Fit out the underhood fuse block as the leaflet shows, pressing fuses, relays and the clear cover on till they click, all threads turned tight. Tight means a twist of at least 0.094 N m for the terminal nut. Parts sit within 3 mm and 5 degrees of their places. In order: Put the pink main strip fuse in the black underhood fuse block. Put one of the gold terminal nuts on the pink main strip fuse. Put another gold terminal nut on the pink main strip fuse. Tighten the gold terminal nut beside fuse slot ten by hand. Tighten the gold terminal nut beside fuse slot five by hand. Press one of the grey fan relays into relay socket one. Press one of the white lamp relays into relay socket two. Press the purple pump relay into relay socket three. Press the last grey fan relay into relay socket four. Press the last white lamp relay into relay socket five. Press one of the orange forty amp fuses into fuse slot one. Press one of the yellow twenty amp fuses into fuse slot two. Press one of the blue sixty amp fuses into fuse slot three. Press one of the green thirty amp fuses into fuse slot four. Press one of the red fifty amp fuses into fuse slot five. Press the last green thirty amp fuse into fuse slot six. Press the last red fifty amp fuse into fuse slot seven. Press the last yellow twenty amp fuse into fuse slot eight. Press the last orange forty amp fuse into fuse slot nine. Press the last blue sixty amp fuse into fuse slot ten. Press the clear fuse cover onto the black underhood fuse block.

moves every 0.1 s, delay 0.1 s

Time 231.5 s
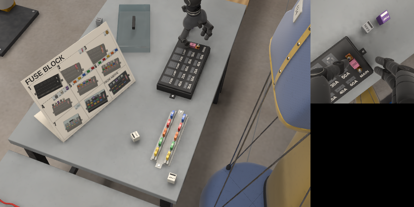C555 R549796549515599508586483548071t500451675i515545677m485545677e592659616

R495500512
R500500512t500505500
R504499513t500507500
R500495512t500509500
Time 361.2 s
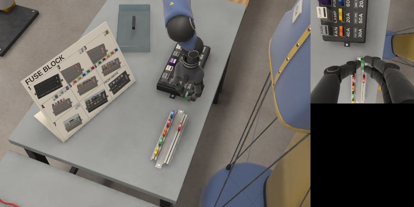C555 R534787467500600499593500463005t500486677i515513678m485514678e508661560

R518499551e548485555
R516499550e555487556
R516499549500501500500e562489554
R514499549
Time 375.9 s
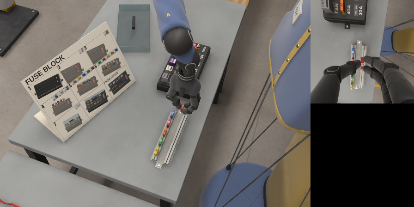C555 R528782448500600499594500466004t500486677i515512679m485513678e497659541

R509494553501501500500
R509497555
R509499553e549491562
R509499551500501500500e554490558
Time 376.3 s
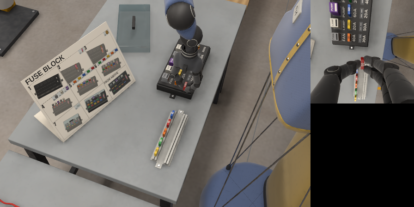C555 R532780472500600499594500465004t500486677i515512679m485513678e513656567

R509499551e559491556
R509499551501501500500
R509499551
R509499551
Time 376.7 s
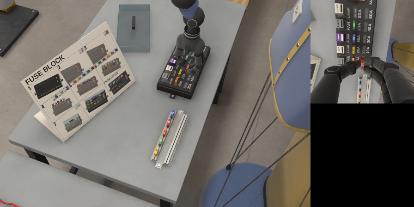C555 R535780495500600499593500464004t500486677i515512679m485513678e537652591

R509500552501501500500e570491540
R509503551e569492534
R509506548500501500500e569495529
R508511541
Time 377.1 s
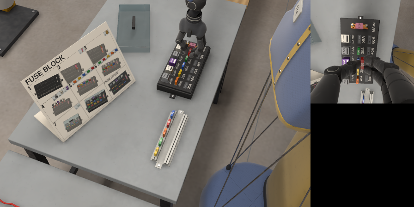C555 R539781519500600499593500463004t500486677i515512679m485513678e567649609

R506515533
R504517522
R502517513
R501514505
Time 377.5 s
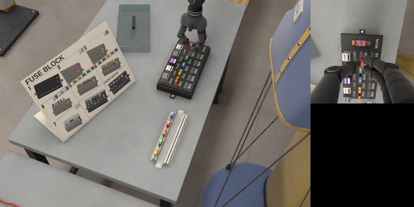C555 R541789532500600499593499462004t500486677i515512679m485513678e585650615

R502510500
R501505499
hold
hold
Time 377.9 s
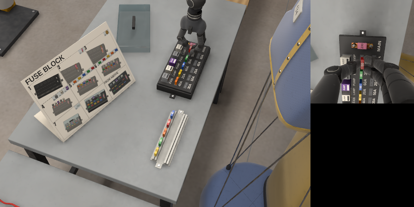C555 R541793533500600499593500462004t500486677i515512679m485513678e586652615

Rt500508497i500494498
Rt500511495i500491497m500492497
Rt500513494i500490496m500490496
hold
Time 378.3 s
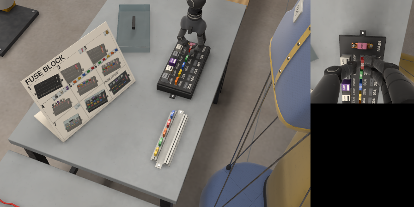C555 R541793533500600499593500462004t500486677i515512679m485513678e586652615

hold
R501500498i500490496
R500502498501500500500
R500503498
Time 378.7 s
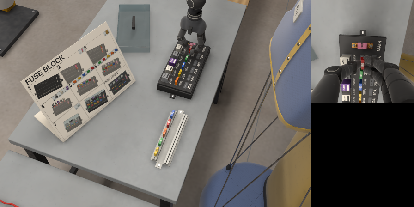C555 R541793533500600500593500462003t500487677i515512679m485513678e585652615

R501504498
R501504499
R501503499
R501502499
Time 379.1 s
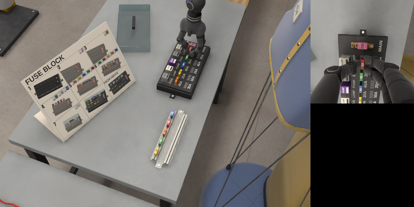C555 R541795533500600500593500462003t500487677i515512679m485513678e584653614

hold
hold
R500506499t500514494i500487495m500489496
R499511499t500520490i500483492m500484493
